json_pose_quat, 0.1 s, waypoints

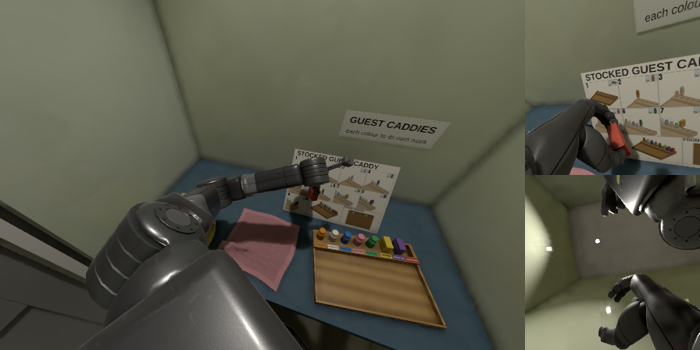R 243 -255 444, 83 -10 55, -52 24 82, 50, tips 15 14 124, 24 79 125, 6 80 125, -10 40 66, -22 39 59. L 505 280 196, 28 -18 -94, -54 -84 0, 40, tips 15 -18 124, 24 -73 125, 7 -72 126, -10 -42 56, -22 -42 51. Base. Head 48 43. Camera 46 69 688, 49 54 -68, 74 -67 0
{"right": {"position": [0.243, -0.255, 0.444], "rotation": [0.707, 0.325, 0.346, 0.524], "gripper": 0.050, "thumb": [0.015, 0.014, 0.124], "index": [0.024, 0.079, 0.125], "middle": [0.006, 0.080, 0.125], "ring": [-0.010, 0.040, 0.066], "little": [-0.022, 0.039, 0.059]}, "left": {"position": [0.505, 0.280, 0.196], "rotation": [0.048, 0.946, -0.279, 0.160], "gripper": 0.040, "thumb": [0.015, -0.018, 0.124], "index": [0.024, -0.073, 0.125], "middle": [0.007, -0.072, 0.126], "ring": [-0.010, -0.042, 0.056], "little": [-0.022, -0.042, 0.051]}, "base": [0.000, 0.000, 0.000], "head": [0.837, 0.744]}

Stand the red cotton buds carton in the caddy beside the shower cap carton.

{"right": {"position": [0.242, -0.260, 0.443], "rotation": [0.707, 0.322, 0.344, 0.528], "index": [0.023, 0.079, 0.125], "middle": [0.006, 0.080, 0.126], "little": [-0.021, 0.039, 0.059]}, "left": {"position": [0.505, 0.275, 0.197], "rotation": [0.045, 0.947, -0.275, 0.161], "gripper": 0.025, "thumb": [0.016, -0.027, 0.123], "index": [0.023, -0.069, 0.125], "middle": [0.006, -0.067, 0.124], "little": [-0.021, -0.041, 0.052]}, "base": [-0.006, -0.052, -0.008], "head": [0.824, 0.744]}
